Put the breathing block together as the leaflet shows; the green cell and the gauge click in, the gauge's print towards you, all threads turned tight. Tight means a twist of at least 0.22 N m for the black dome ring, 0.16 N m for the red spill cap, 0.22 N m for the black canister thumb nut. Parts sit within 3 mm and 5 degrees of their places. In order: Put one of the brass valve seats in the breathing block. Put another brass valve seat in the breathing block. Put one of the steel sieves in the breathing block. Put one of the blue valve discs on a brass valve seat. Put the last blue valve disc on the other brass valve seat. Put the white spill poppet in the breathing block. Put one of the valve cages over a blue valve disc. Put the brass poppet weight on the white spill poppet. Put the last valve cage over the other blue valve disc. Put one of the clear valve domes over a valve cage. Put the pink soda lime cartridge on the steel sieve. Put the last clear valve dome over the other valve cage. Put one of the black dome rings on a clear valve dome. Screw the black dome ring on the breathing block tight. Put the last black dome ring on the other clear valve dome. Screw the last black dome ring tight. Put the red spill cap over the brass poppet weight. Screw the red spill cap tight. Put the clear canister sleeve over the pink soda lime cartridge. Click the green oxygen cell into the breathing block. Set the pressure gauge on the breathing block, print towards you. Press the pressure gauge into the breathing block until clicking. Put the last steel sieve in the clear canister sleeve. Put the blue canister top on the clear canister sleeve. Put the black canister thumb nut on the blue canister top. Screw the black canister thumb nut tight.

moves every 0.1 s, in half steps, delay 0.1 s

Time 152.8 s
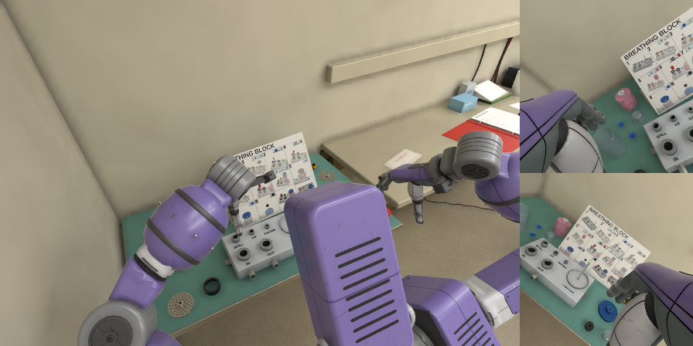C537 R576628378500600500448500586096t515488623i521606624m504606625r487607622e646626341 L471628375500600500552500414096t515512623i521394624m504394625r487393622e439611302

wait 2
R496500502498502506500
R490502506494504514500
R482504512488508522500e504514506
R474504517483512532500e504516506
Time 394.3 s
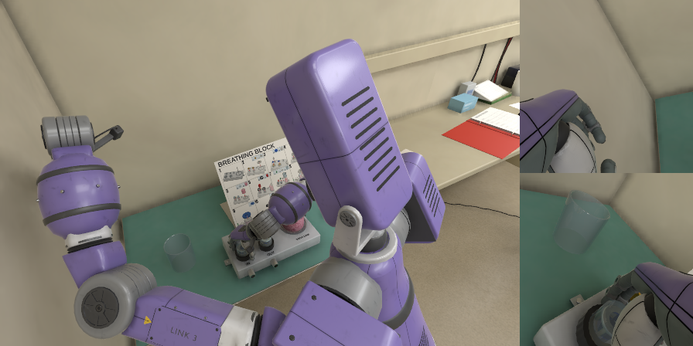C537 R471709410501600501415500553064t515507625i524586625m507587625r490542559e550650441 L393606379500600501582500443012t517472606i517434608m506457574r490459566e436605311

R500498500498390500500r500499505
R500500502498404500500e512436522
R500500502498416500500r500499502
R498498502498422500500
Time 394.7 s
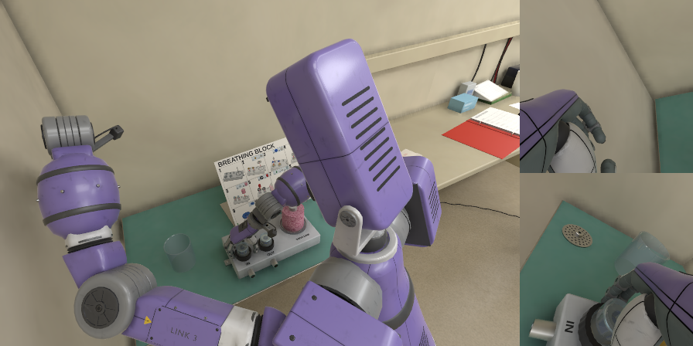C537 R472709410501600502401501483065t515506625i524586625m507587625r490541565e558638447 L393606379500600501582500443012t517472606i517434608m506457574r490459566e436605311

R498498502498428500500
R498498504498434502500
R498498502500434502500
R498500500500422500500e472536487
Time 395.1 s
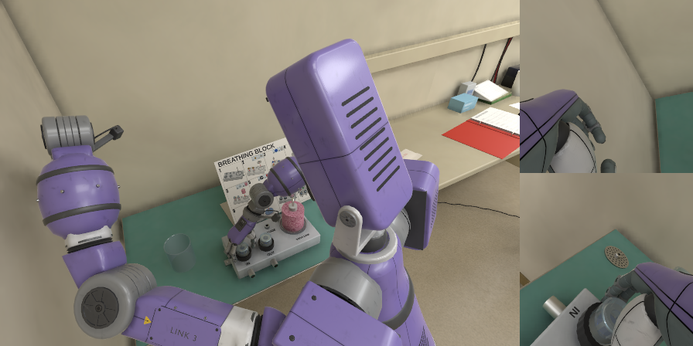C537 R471709411500600501421501438065t515506625i524586625m507587625r490540566e553630448 L393606379500600500582500443012t517472606i517434608m506457574r490459566e436605311

R500500498500406500500
R500500498498394500500
R498498500498392500500i499499500m500499500
R498500498500412500500t500504500i499495500m500495500
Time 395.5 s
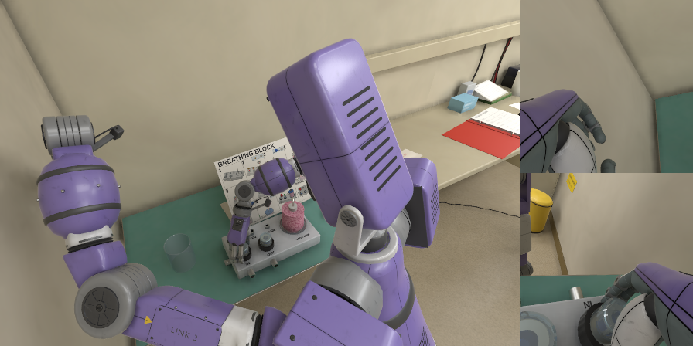C537 R471709411499600501477500403065t515506625i524586625m507587625r490540566e545637445 L394606379500600500582500443012t517472606i517434608m506457574r490459566e437605311

R498500498500446500500i500495500
R500500500502474500500t500504500i500495500m500495500
Rt500504500i501500500m500495500
R502500502502498500500t500504500i500501500m500498500
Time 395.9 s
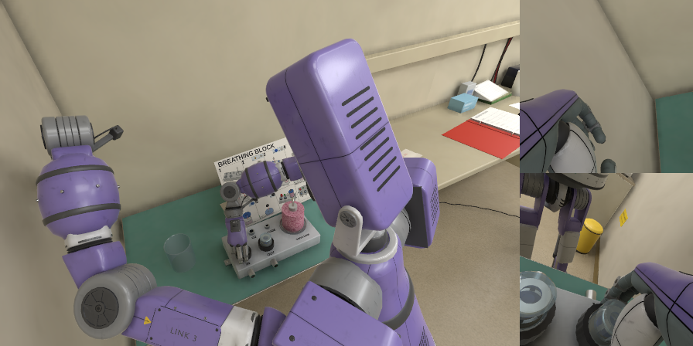C537 R471708410499600500511500401057t515510625i524582625m506582625r490540566e534639440 L393606378500600501582500443012t517472606i517434608m506457574r490459566e437605311

Rt500504500m500500499
Rt500504500
R500502502500530498500t500499500e522492514
R500502502500572500500t500505500i500496500m500496500
R502502502500600500500t501515498i499491500m500491499r500500498
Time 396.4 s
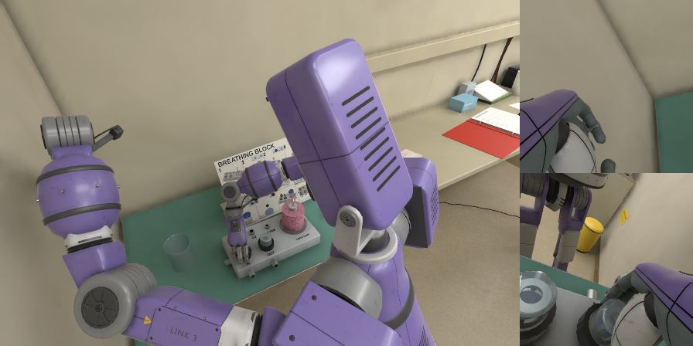C537 R471709410499600501505501400054t515514625i524584625m506582625r490540566e535638441 L393606379500600501582500443012t517472606i517434608m506457574r490459566e437605311

R502498502500606500500t502526495i499487499m499486498r500500497e583480528
R502500502500598500500t503527493i499486498m499485496r500500497
R502500500500588502500t503528493i499484498m500483496r500500497
R502498500500578502500m500483496r500500497
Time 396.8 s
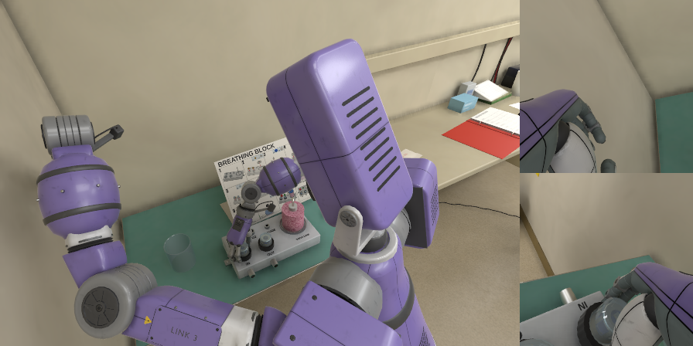C537 R471709411501600502440502420050t514517624i524582626m506582625r490540563e550635447 L394606379500600501582500443012t517472606i517434608m506457574r490459566e437605311

R500498498498564502500r500500497e530502503
R500498498498550500500r500500497
R500498500500542500500
R500498500502538500500r500501498
